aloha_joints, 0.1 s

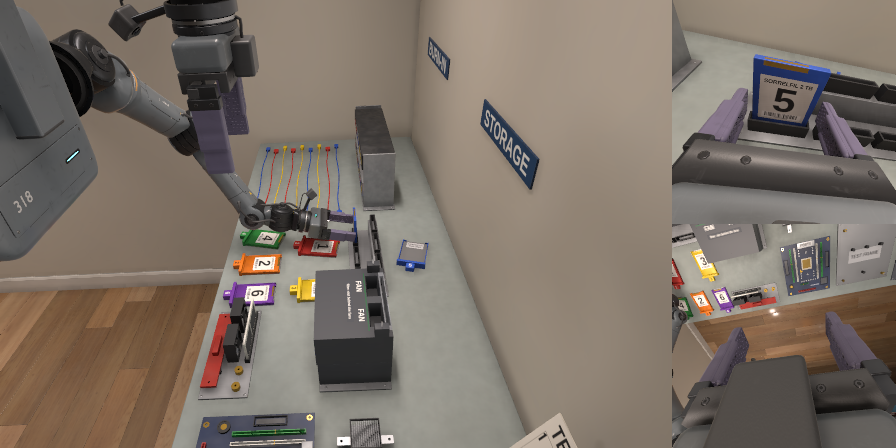R joints 167 13 -135 114 -39 60 -172, 381 -89 597, 0 0 -100, 0 -100 0, 94. L joints 21 48 -83 55 51 -1 -98, 535 478 56, 97 1 -23, 1 -100 0, 81. Torso joints 685. Base. Camera 511 -560 806, -1 82 -58, 100 -1 -4
[0.359, 0.844, -1.440, 0.966, 0.882, -0.015, -1.710, 0.86, 2.916, 0.235, -2.360, 1.997, -0.686, 1.042, -3.002, 1.00, 0.685, 0.000, 0.000, 0.000]

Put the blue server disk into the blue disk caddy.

[0.358, 0.845, -1.440, 0.967, 0.882, -0.016, -1.711, 0.61, 2.915, 0.236, -2.360, 1.997, -0.686, 1.041, -3.002, 1.00, 0.685, 0.000, 0.000, 0.000]
